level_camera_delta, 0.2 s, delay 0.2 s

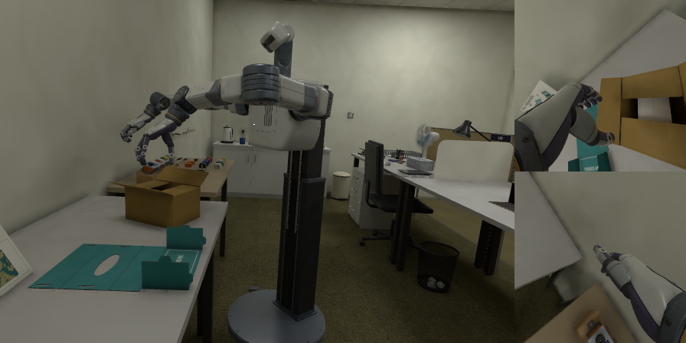R -543 171 1489, 0 100 0, -89 0 -46, 0, tips 64 96 80, 23 80 105, 5 85 111, -13 78 106, -31 68 91. L -318 176 1048, 8 98 -17, 98 -5 18, 70, tips 15 -4 125, 21 -89 125, 4 -90 125, -12 -90 121, -27 -89 109. Base. Camera 394, 1 18 98, 100 -5 0

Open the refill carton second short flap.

R500500500i499500500m500500501r500500500l500500500 L519500526508530481499t500500500i500500500m500500500r500500500l499497499 B500500500
